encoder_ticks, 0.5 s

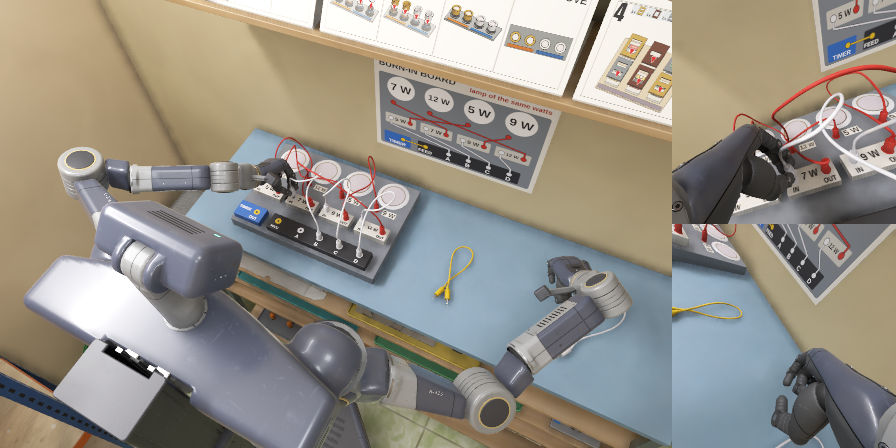R joints 63 65 -46 48 73 -81 -59, 544 -518 73, 0 0 -100, 87 49 0, 6, tips 18 32 107, 18 62 108, 6 44 74, -10 40 66, -22 39 60. L joints 60 92 -106 110 46 -43 86, 524 181 98, 13 -29 -95, -99 -13 -9, 3, tips 14 -36 124, 25 -56 126, 6 -54 125, -10 -43 56, -22 -42 51. Torso joints 525. Base. Camera -112 -419 1202, 44 33 -83, 47 -88 -9
2761,2792,1528,2595,2884,1122,1381,6,18,32,107,18,62,108,6,44,74,-10,40,66,-22,39,60,2725,3099,838,3302,2571,1561,3030,3,14,-36,124,25,-56,126,6,-54,125,-10,-43,56,-22,-42,51,525,0,0,2048

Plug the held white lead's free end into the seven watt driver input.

2761,2792,1528,2596,2883,1122,1382,6,18,32,107,18,62,108,6,44,74,-11,40,66,-21,39,60,2711,3075,824,3309,2495,1516,3057,0,16,-46,121,23,-47,123,6,-51,123,-10,-42,56,-21,-41,51,525,0,0,2048
